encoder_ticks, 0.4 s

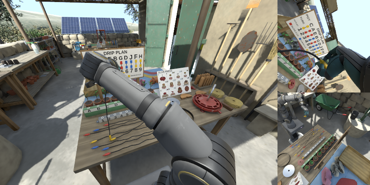R joints -38 -9 -5 84 -60 70 40, 466 65 1313, 37 -46 -81, 88 -10 46, 2, tips 15 28 90, 15 48 91, 5 38 53. Torso joints 522. Base. Head -20 34. Camera 23 129 1512, 78 -28 -57, -34 -94 0
1616,1946,1990,2999,1364,2842,2498,2,15,28,90,15,48,91,5,38,53,522,0,0,2048,1823,2440

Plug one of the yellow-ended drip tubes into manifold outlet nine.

1662,1990,1935,3021,1413,2776,2532,0,16,36,87,17,41,87,5,38,53,522,0,0,2048,1823,2440
